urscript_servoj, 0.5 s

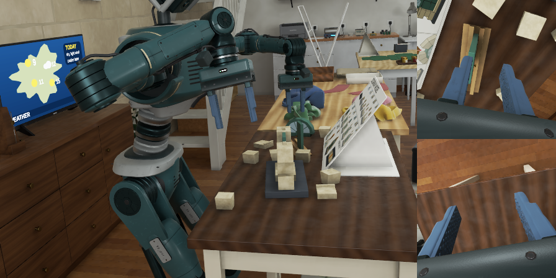R joints 102 89 -77 138 -87 108 -42, 303 -364 289, 19 -19 -96, -98 -1 -19, 66. L joints 88 71 -90 123 89 -89 -23, 370 294 171, 0 0 -100, -96 -26 0, 34. Torso joints 415. Base. Camera 522 -1350 522, -27 93 -26, 96 26 -7
servoj([1.7831, 1.5524, -1.3451, 2.4093, -1.5113, 1.8785, -0.7393]) # right
rq_move(103) # right
servoj([1.5444, 1.2453, -1.5780, 2.1425, 1.5510, -1.5487, -0.4061]) # left
rq_move(176) # left
set_torso([0.415])
set_base([0.000, 0.000, 0.0000])

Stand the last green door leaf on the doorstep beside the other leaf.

servoj([1.4845, 1.3494, -1.5934, 2.0660, 1.5069, -1.4926, -0.5461]) # left
